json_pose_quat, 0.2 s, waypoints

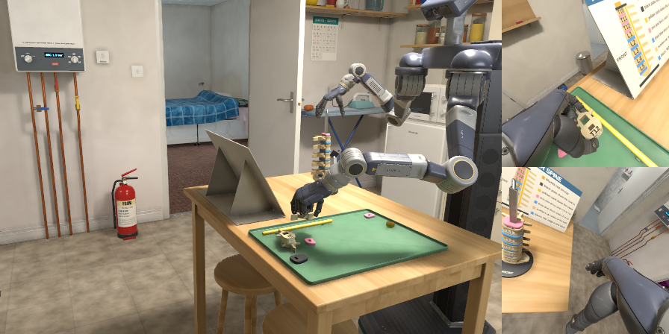R 352 -421 1038, 0 0 -100, 100 0 0, 96, tips 15 -12 123, 21 106 124, 4 106 125, -13 107 122, -28 104 102. L 586 274 813, 1 -36 -93, -100 0 -1, 33, tips 15 -13 124, 15 -78 125, 7 -44 68, -10 -40 61, -21 -40 55. Base. Camera 822 1497 1275, -5 -97 -25, -100 5 1
{"right": {"position": [0.352, -0.421, 1.038], "rotation": [0.001, -0.707, -0.707, 0.001], "gripper": 0.096, "thumb": [0.015, -0.012, 0.123], "index": [0.021, 0.106, 0.124], "middle": [0.004, 0.106, 0.125], "ring": [-0.013, 0.107, 0.122], "little": [-0.028, 0.104, 0.102]}, "left": {"position": [0.586, 0.274, 0.813], "rotation": [0.128, 0.694, -0.696, 0.132], "gripper": 0.033, "thumb": [0.015, -0.013, 0.124], "index": [0.015, -0.078, 0.125], "middle": [0.007, -0.044, 0.068], "ring": [-0.010, -0.040, 0.061], "little": [-0.021, -0.040, 0.055]}, "base": [0.000, 0.000, 0.000]}

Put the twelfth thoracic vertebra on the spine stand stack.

{"right": {"position": [0.352, -0.422, 1.038], "rotation": [0.001, -0.707, -0.707, 0.000]}, "left": {"position": [0.575, 0.244, 0.861], "rotation": [0.129, 0.693, -0.697, 0.131], "gripper": 0.018, "thumb": [0.016, -0.032, 0.122], "index": [0.017, -0.060, 0.122], "middle": [0.007, -0.043, 0.066], "ring": [-0.010, -0.040, 0.058], "little": [-0.021, -0.040, 0.054]}}
